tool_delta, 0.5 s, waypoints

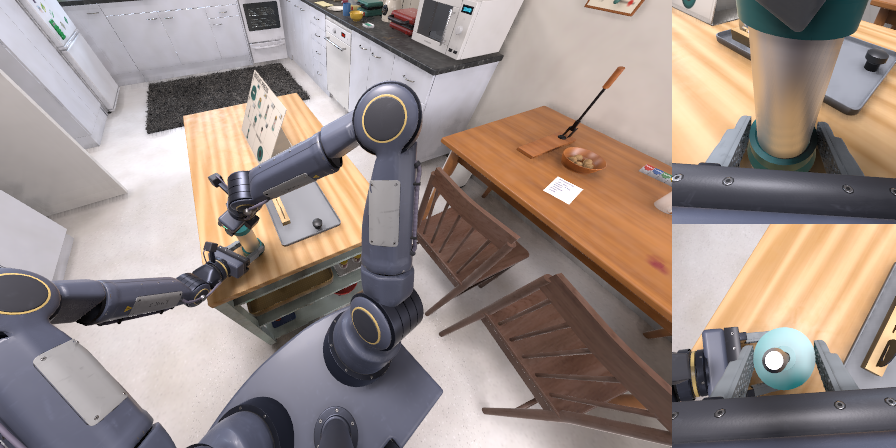R -285 533 391, -43 86 26, 51 0 86, 59. L -285 652 389, 39 40 83, 90 1 -43, 65. Base. Camera 680, 0 81 59, 100 0 0

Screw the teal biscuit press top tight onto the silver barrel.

R500500500477500539490 L500500501500499500491 B500500500
